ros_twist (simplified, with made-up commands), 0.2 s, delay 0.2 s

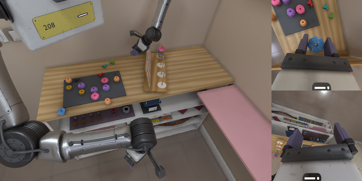R 506 -42 1082, 0 0 -100, 0 -100 0, 94. L 3 394 1073, -54 -39 -75, -58 81 0, 48. Base. Camera 630 -195 1679, -46 45 -76, 69 73 1

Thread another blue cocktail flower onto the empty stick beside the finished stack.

right_twist: {linear: {x: 0.000, y: 0.000, z: 0.000}, angular: {x: 0.00, y: 0.00, z: 0.00}}
right_gripper: {position: 0.094}
left_twist: {linear: {x: 0.077, y: 0.258, z: -0.014}, angular: {x: 0.00, y: -0.02, z: -0.06}}
left_gripper: {position: 0.045}
cmd_vel: {linear: {x: 0.000, y: 0.000}, angular: {z: 0.00}}
